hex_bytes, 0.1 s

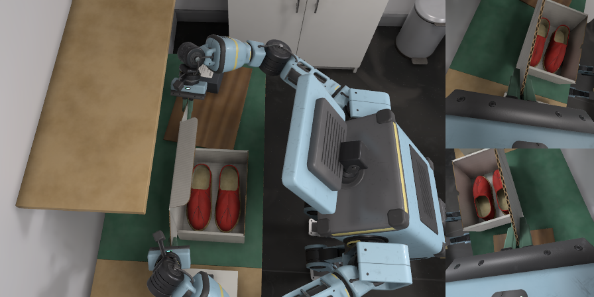R -164 1225 691, -13 79 -60, -99 -4 16, 3. L -191 1223 266, -6 78 62, 100 4 5, 3. Base. Camera 1465, -3 91 42, 100 4 0

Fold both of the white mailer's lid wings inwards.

8067B580475B7FD8CDF858098518068A07FD734F85800800800
